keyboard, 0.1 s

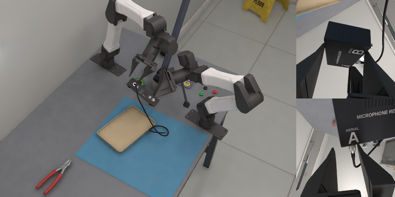R 11 1163 1189, -46 64 -62, 88 42 -23, 42. L 106 1252 1168, -92 22 -33, 8 -72 -69, 74. Camera 1395, 4 74 68, 100 -6 0

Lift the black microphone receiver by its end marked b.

R> d1 s1 k1 j1 L> x5
